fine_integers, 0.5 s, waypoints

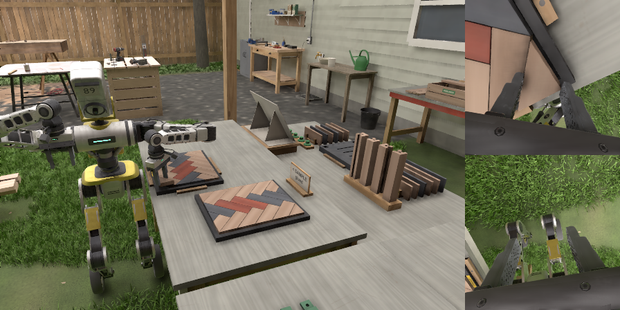R 381 -130 238, -1 0 -100, 0 -100 0, 59. L 303 230 61, -7 8 -99, 70 -71 -11, 47. Base. Camera 1607 99 749, -86 31 -41, 34 94 -1
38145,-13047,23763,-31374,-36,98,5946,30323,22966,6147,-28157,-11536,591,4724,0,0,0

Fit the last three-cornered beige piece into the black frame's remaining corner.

38148,-13044,23760,-31376,-36,99,5946,30132,22977,3999,-28158,-11533,591,3735,15,0,0
